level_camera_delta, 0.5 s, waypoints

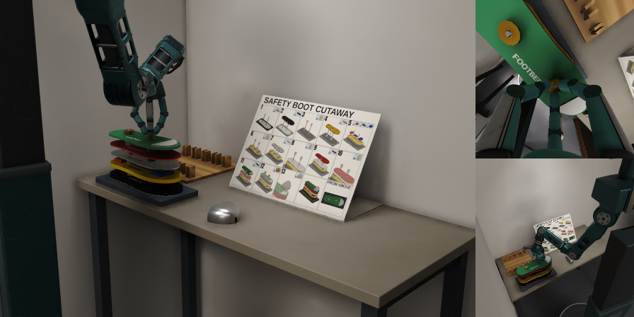R -250 413 1775, 0 100 0, 93 0 -37, 16, tips 0 -16 153, 14 8 152, -15 8 154. Base. Camera 662, 0 27 96, 100 0 0

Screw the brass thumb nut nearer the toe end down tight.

R500511501499557500499t500501499i499500500m500499499 B500500500
